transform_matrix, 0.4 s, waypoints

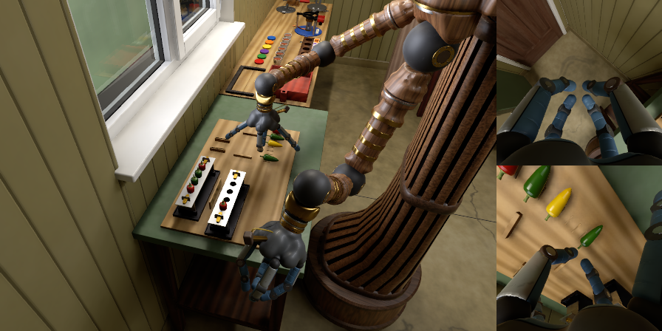R 549 154 85, 1 0 -100, -16 99 -1, 15, tips 0 -17 179, 146 0 158, 0 17 179, -146 0 158. L 314 816 211, 22 53 -82, 96 4 29, 25, tips 0 22 179, 22 0 179, 0 -22 179, -22 0 179. Camera 186 1207 981, 28 -69 -67, -92 -39 2
right matrix: -0.987 -0.160 0.007 0.549 -0.160 0.987 -0.005 0.154 -0.006 -0.006 -1.000 0.085; gripper: 0.015; thumb: 0.000 -0.017 0.179; index: 0.146 0.000 0.158; middle: 0.000 0.017 0.179; ring: -0.146 0.000 0.158
left matrix: -0.188 0.957 0.220 0.314 0.845 0.044 0.534 0.816 0.501 0.286 -0.817 0.211; gripper: 0.025; thumb: 0.000 0.022 0.179; index: 0.022 0.000 0.179; middle: 0.000 -0.022 0.179; ring: -0.022 0.000 0.179

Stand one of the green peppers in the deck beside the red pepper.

right matrix: -0.987 -0.160 0.001 0.549 -0.160 0.987 0.002 0.154 -0.001 0.001 -1.000 0.034; index: 0.145 0.000 0.158; ring: -0.145 0.000 0.158
left matrix: -0.189 0.957 0.220 0.314 0.845 0.044 0.533 0.816 0.501 0.287 -0.817 0.211; thumb: 0.000 0.023 0.180
